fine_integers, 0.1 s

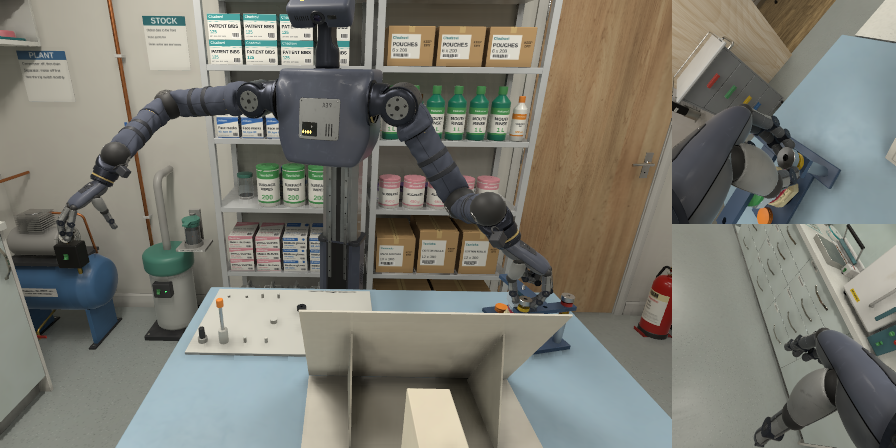R 475 -541 185, 0 0 -100, 91 -42 0, 96, tips 15 -12 123, 21 106 124, 4 106 125, -13 107 122, -28 104 102. L 362 583 142, -1 0 -100, 3 -100 0, 19, tips 15 -30 125, 24 -64 125, 6 -63 125, -10 -40 63, -21 -40 56. Base. Camera 1217 436 615, -88 -30 -37, -33 94 1
47484,-54087,18534,26485,16852,9,9600,1496,-1198,12308,2111,10566,12423,396,10620,12530,-1254,10670,12162,-2815,10437,10222,36194,58256,14195,-31406,-423,104,1890,1502,-2957,12452,2426,-6406,12483,627,-6288,12544,-978,-3990,6297,-2095,-3955,5624,0,0,0

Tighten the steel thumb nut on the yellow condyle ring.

47493,-54110,18517,26485,16852,12,9600,1493,-1193,12310,2112,10562,12425,393,10616,12531,-1256,10666,12164,-2816,10434,10224,36301,58235,14386,-31387,1085,104,408,1699,-4812,11875,2288,-5560,12214,617,-5206,12163,-981,-3995,6063,-2103,-3956,5470,1,6,2
